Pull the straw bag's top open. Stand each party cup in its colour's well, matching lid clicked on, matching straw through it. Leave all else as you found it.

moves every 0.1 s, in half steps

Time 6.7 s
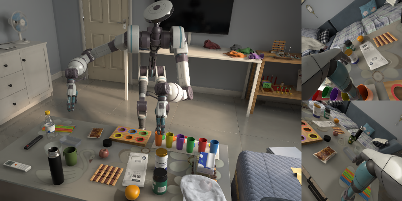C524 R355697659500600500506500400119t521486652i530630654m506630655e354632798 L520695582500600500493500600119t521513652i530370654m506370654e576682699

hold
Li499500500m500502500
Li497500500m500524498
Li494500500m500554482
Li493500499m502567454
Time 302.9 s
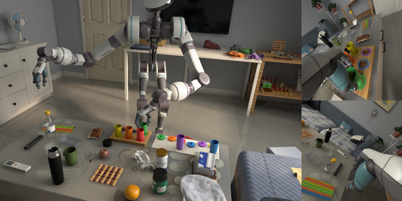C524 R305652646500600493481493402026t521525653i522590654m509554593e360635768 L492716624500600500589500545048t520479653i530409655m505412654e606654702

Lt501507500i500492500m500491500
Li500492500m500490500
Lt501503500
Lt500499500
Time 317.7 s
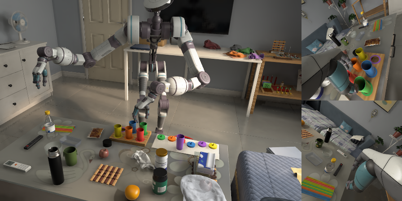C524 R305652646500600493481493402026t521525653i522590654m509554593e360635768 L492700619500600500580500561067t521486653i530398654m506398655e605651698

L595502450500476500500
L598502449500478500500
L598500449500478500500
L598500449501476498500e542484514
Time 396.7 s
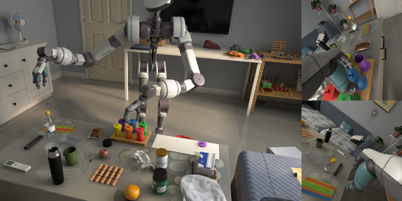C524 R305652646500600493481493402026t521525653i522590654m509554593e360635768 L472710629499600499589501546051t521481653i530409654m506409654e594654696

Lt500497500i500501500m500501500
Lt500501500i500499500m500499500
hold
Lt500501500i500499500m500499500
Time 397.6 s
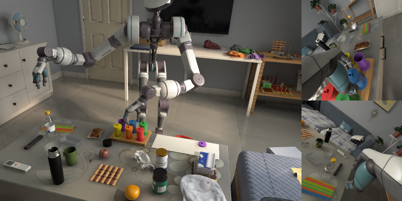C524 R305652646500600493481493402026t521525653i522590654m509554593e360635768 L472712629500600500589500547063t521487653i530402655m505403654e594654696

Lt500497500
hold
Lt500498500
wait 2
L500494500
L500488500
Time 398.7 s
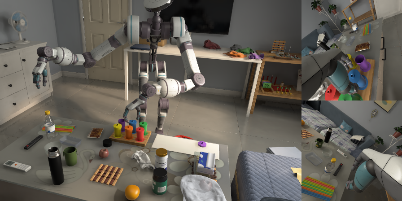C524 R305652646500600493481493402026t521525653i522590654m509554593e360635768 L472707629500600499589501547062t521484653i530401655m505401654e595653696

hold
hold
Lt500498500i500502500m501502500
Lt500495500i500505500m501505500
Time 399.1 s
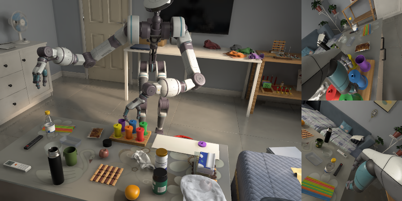C524 R305652646500600493481493402026t521525653i522590654m509554593e360635768 L473706630500600499589500547061t521483653i530402655m506402654e595653696

Lt500491500i500509500m500508500
Lt500489500i500510500m500510500
Lt500489500i500511500m500511500
Lt500490500i500511500m500511500
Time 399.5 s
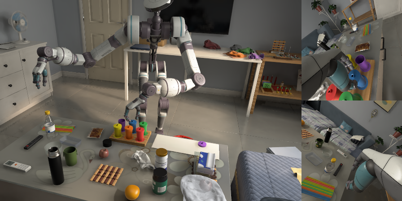C524 R305652646500600493481493402026t521525653i522590654m509554593e360635768 L473706630500600499589500547036t521471653i530414655m506414654e595653696

Lt500491500i500505500m500505500
Lt500497500i500505500m500505500
Lt500497500i500502500
Lt500499500i500503500m500501500
Lt501495499i500505499m500502500
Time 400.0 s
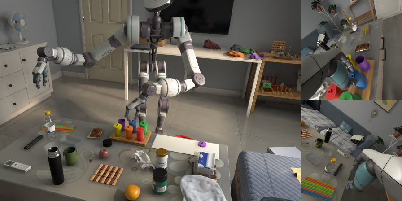C524 R305652646500600493481493402026t521525653i522590654m509554593e360635768 L473706630500600499589500547024t521465653i530421655m506420654e595653696

Lt500498500i500500499m500501500
Li500499500
L500506500
L500514500
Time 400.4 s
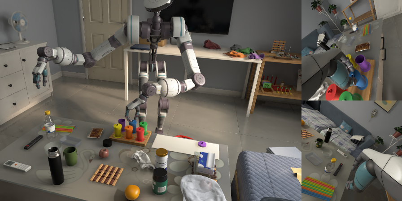C524 R305652646500600493481493402026t521525653i522590654m509554593e360635768 L473707630500600500589500547022t521463653i530421655m506421654e595653696

L500524500
L500528500
L502530501m500499500
L502536501
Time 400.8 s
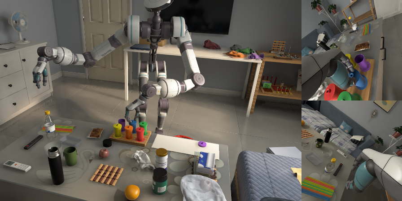C524 R305652646500600493481493402026t521525653i522590654m509554593e360635768 L472708629500600500588500547022t521464653i530422654m506421654e594654696

Li500499500
hold
L504536501
Li500498501
Lt500498500
L504528501
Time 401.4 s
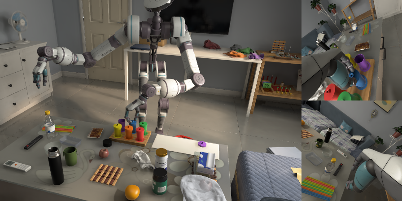C524 R305652646500600493481493402026t521525653i522590654m509554593e360635768 L472708629500600500589500547022t521464653i530422654m506420654e594654696

L504520501
L504502501i500498501
L506480500t500501500i500495501m500498500
L519462494499496502500t500506500i500492500m500495500e524486494
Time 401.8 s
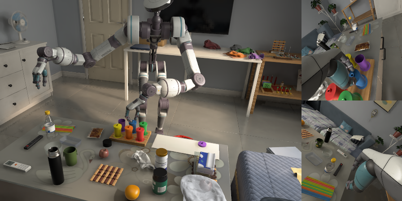C524 R305652646500600493481493402026t521525653i522590654m509554593e360635768 L473706629500600500588500547024t521463653i530418655m506419654e595654696

L536452490499492502500t500510500i500492499m500491500
L561464484500486500500t500512500i500491499m500490500
L580478481500482500500t500512500i500491500m500489500
L595492476500480500500t500511500i500490500m500489500
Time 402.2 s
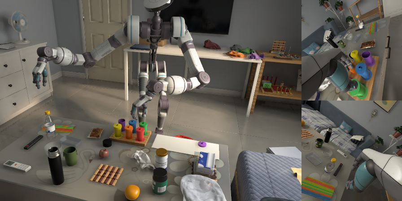C524 R305652646500600493481493402026t521525653i522590654m509554593e360635768 L487699626500600500583501556049t521477653i530407655m506407654e605651698

L600498473500478500500t500511500i500490500m500489500
L602502474501476498500
L603502475501476498500i500496500e561486531
L604502473500476500500e561484531
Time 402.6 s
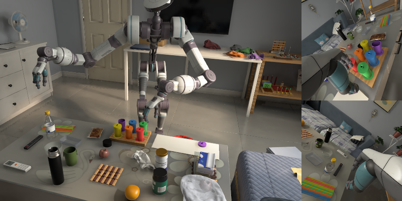C524 R305652646500600493481493402026t521525653i522590654m509554593e360635768 L510699620500600500572500570067t521486653i530398655m506398654e618649705

L604500473500476500500
L604500473500476500500
L604500473500476500500
L603502475501476498500
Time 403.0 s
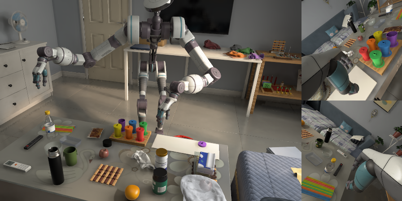C524 R305652646500600493481493402026t521525653i522590654m509554593e360635768 L532699614499600500558501582067t521486653i530398655m506398654e630646713

L602502472501476498500
L602502472500476500500e543480527
L604502473498476499500e541478526
L604500473498476499500
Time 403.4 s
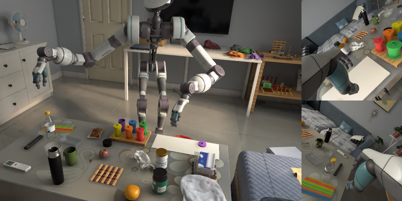C524 R305652646500600493481493402026t521525653i522590654m509554593e360635768 L554699609499600499542501591067t521486653i530398655m506398654e639642719

L603502475500476500500
L602506474501478498500
L599512475501480498500
L593524475500484500500
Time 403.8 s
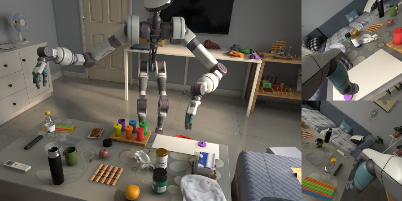C524 R305652646500600493481493402026t521525653i522590654m509554593e360635768 L576701603499600500528500596067t521486653i530398655m506398654e645639724

L585540478500488500500e517490513
L578556480
L571568482498496499500
L564568483
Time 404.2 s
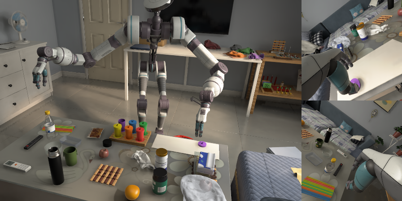C524 R305652646500600493481493402026t521525653i522590654m509554593e360635768 L592713599499600500523500597067t521486653i530398655m506398654e647638726

L552560487
L536544490
L522528493
L510512497
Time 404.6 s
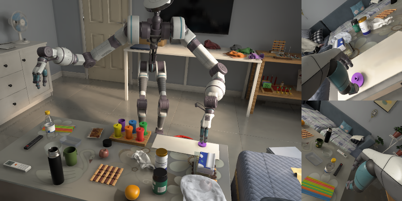C524 R305652646500600493481493402026t521525653i522590654m509554593e360635768 L599721597499600500523500597067t521486653i530398655m506398654e646639726

hold
hold
L500500500
L500502500
L500510500
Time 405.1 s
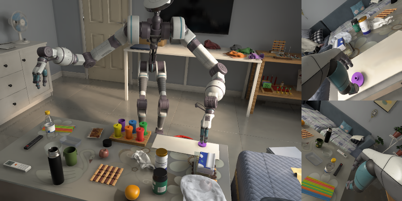C524 R305652646500600493481493402026t521525653i522590654m509554593e360635768 L599722597500600499523501597067t521486653i530398655m506398654e646640726

L500522500t500499500i500501500m500501500
L499536497
L499542497
L500538500
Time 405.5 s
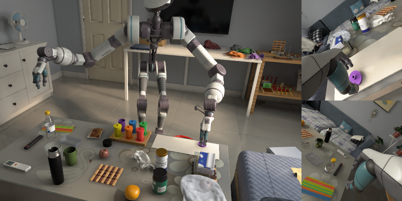C524 R305652646500600493481493402026t521525653i522590654m509554593e360635768 L599728597499600500523500597066t521485653i530399655m506399654e643642725

L500530500
L500522500
L500516500
hold
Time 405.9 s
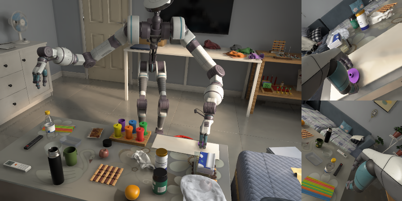C524 R305652646500600493481493402026t521525653i522590654m509554593e360635768 L599733597499600500523501597065t521485653i530399655m506399654e641644725

hold
Li500502500m500501500
Li500505500m500505500
hold
Li500505500m500505500
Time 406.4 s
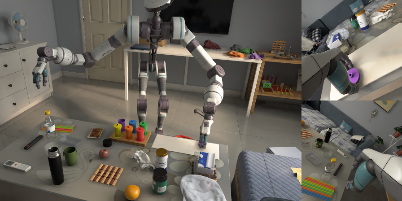C524 R305652646500600493481493402026t521525653i522590654m509554593e360635768 L599733597499600499523501597061t521485653i530403655m506403654e641644725

Li500505500m500505500
Li500505500m500505500
Li500505500m500505500
Li500505500m500505500
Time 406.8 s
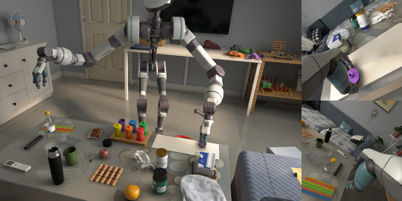C524 R305652646500600493481493402026t521525653i522590654m509554593e360635768 L599733597499600499523501597056t521485653i530408655m506409654e641644725

Li500505500m500505500
Li500505500m500499500
Li500505500
Lt500497500i500501500m500501500
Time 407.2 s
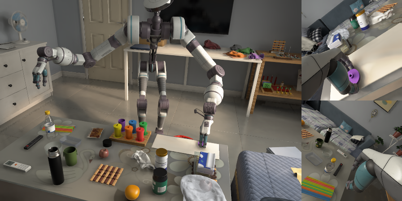C524 R305652646500600493481493402026t521525653i522590654m509554593e360635768 L599733597499600499523501597055t521486653i530411655m506409654e641644725

Lt500493500i500502500m500503500
Lt501489500i500504499m500504500
Lt501488499i500506498m500504499
Li500507498
Lt501488499i500508499m500505499
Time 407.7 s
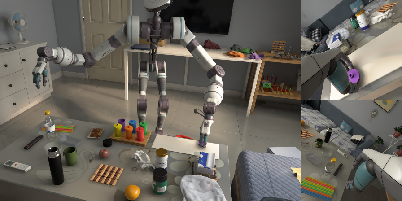C524 R305652646500600493481493402026t521525653i522590654m509554593e360635768 L599733597500600500523500597052t521484653i530411654m506411654e641644725

hold
hold
L500492500
L497476501e511486498
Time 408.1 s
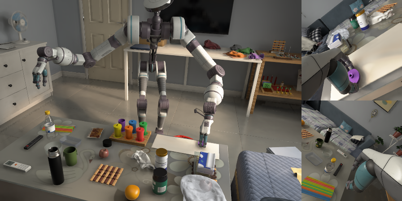C524 R305652646500600493481493402026t521525653i522590654m509554593e360635768 L599732597500600500523501597052t521484653i530412655m506412655e641644725

L489452502
L479434505
L464420510
L455412513
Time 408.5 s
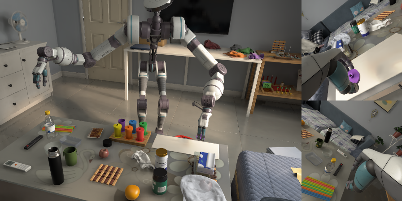C524 R305652646500600493481493402026t521525653i522590654m509554593e360635768 L593717598500600499523501597052t521484653i530412655m506412655e645640726

L443414515503502499500
L434422516502504501500
L425438519500508500500
L415456522500512500500e492500482
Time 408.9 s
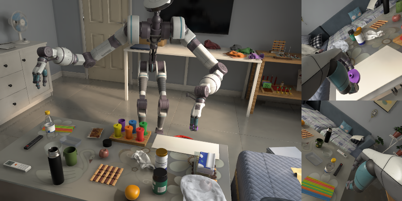C524 R305652646500600493481493402026t521525653i522590654m509554593e360635768 L579702602500600499527501596052t521484653i530412655m506412655e646639725

L405476524502516501500
L399488524502520501500
L395498525502522501500
L394500527500524500500
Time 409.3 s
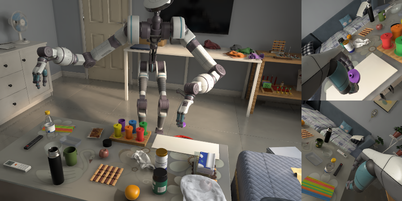C524 R305652646500600493481493402026t521525653i522590654m509554593e360635768 L557700607500600500541500591052t521484653i530412655m506412655e641642720

L393502528500524500500e465516474
L394500527500522500500e464514471
L394498527502522501500
L394500527501522503500
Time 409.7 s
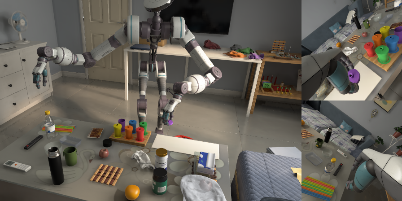C524 R305652646500600493481493402026t521525653i522590654m509554593e360635768 L534700613500600500556500583052t521484653i530412655m506412655e633645714

L394500527499524502500
L393500528500524500500
L394498527500522500500
L394500527500522500500e446510463
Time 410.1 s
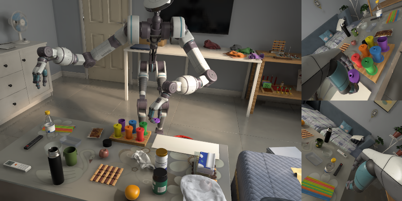C524 R305652646500600493481493402026t521525653i522590654m509554593e360635768 L511700619500600500569500573052t521484653i530412655m506412655e621649708

L394500527500522500500
L394498527499524502500
L394498527501524503500
L396500527502522501500
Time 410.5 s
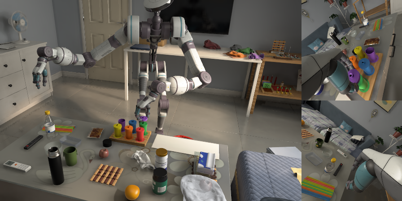C524 R305652646500600493481493402026t521525653i522590654m509554593e360635768 L488700625500600500580500559052t521484653i530412655m506412655e608651700

L394500527500522500500
L394500527500522500500e430500465
L396500527500522500500
L400500527499522502500
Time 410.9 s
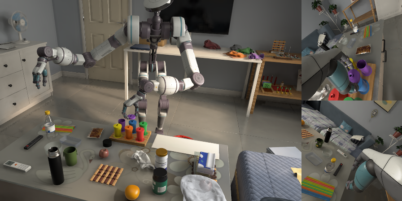C524 R305652646500600493481493402026t521525653i522590654m509554593e360635768 L466700630501600500589500545052t521484653i530412655m506412655e592652693

L412504523499518502500
L430508516500514500500
L453508510500510500500
L474508507499506502500
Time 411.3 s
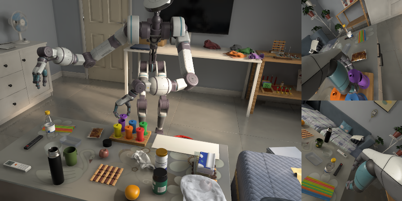C524 R305652646500600493481493402026t521525653i522590654m509554593e360635768 L453702634501600500593499537052t521484653i530412655m506412655e580652689

hold
hold
hold
hold
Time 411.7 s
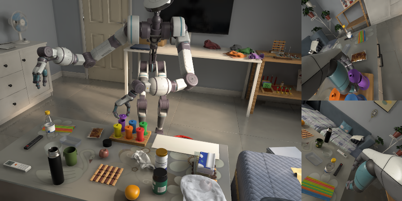C524 R305652646500600493481493402026t521525653i522590654m509554593e360635768 L452702634500600499593500536052t521484653i530412655m506412655e579652690

L496510499
L494520500
L493528502
L494530500
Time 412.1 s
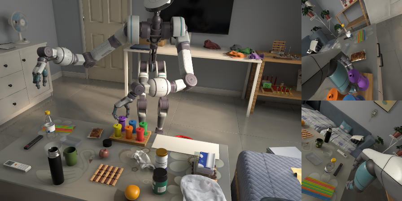C524 R305652646500600493481493402026t521525653i522590654m509554593e360635768 L451707634500600500593500536052t521484653i530412655m506412655e578653691

L496528500
L498520499
L502514501
L500510500t500491500i499505499
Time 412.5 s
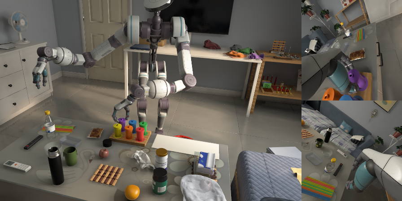C524 R305652646500600493481493402026t521525653i522590654m509554593e360635768 L451711634500600500593500536052t521484653i530412655m506412655e577655692

L500506500t500497500i500502500m500501500
Lt500501500i500499500m500499500
hold
Li500499500m500499500
Lt500501500i500499500m500499500
Lt500503500i500497500m500496500
Lt500505500i500491500m500492500
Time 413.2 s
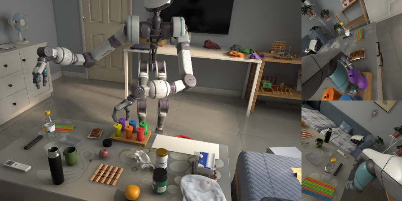C524 R305652646500600493481493402026t521525653i522590654m509554593e360635768 L450711634500600499593500536057t521487653i530409655m506409655e577655692

Lt500503500i500490500m500491500
Lt500499500i500494500
Lt500497500
Lt500496500
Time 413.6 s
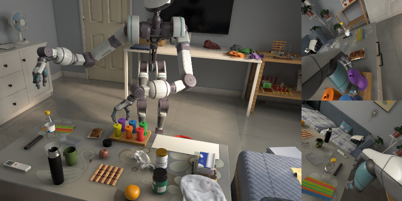C524 R305652646500600493481493402026t521525653i522590654m509554593e360635768 L450711634500600499593500536066t521487653i530401655m506401655e577655692

Lt500496500
Lt500496500
hold
hold
L500494500
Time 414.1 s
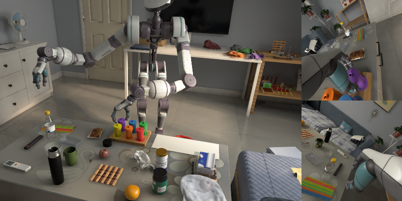C524 R305652646500600493481493402026t521525653i522590654m509554593e360635768 L450711634500600499593500536063t521484653i530401655m506401655e577655692

L500488500
L502482501
L506480502e510490491
L507482505
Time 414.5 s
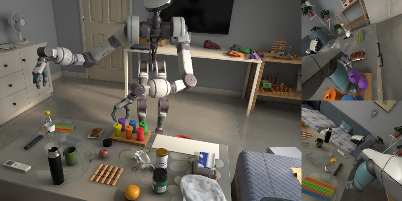C524 R305652646500600493481493402026t521525653i522590654m509554593e360635768 L451708634500600499593501536063t521484653i530401655m506401655e578654691

L507488505
hold
hold
Lt500499500i500502500m500502500
Lt500495500i500506500m500506500
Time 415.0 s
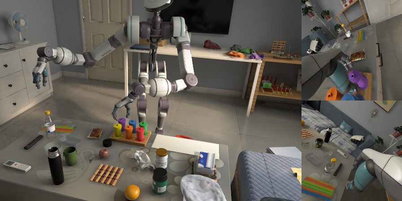C524 R305652646500600493481493402026t521525653i522590654m509554593e360635768 L452706635500600499593500536062t521484653i530401655m506401655e579653691

Lt500492500i500509500m500509500
Lt500489500i500510500m500511500
Lt500489500i500511500m500511500
Lt500490500i500507500m500511500
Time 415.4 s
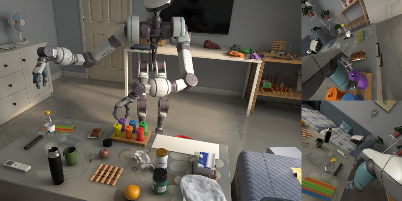C524 R305652646500600493481493402026t521525653i522590654m509554593e360635768 L452706635500600499593500536040t521473653i530413655m506413655e579653691

Lt500490500i500507500m500506500
Lt500496500i500505500m500504500
Lt500496500
Lt500498499i500504499m500503499
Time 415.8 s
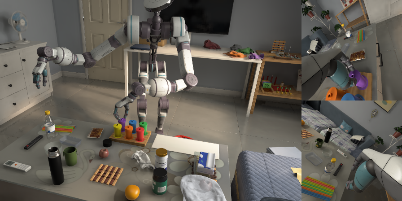C524 R305652646500600493481493402026t521525653i522590654m509554593e360635768 L452706635500600499593500536024t521465654i530420655m506420655e579653691

Lt500498500i500501500m500501500
L500506500
L500512500i500499500
L500522500
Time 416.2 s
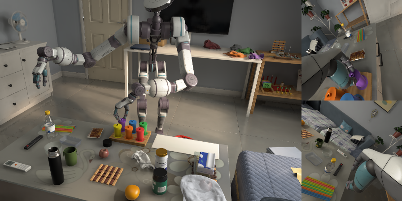C524 R305652646500600493481493402026t521525653i522590654m509554593e360635768 L452708635500600499593500536022t522463654i530421655m506421655e579654691

L500528500
L502530501
L502536501m500499500
hold
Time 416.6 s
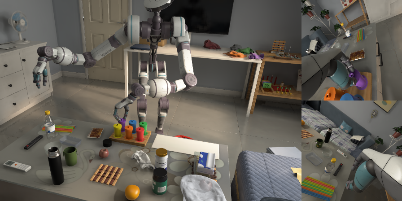C524 R305652646500600493481493402026t521525653i522590654m509554593e360635768 L451708635500600500593500536022t521464653i530422654m506421655e578654691

Li499499500
L504536501m500499500
Lt500498500
Ri500501500 Li500498501
Rt500496501i500506501
Rt500484502i499519502 L504536500499500502500
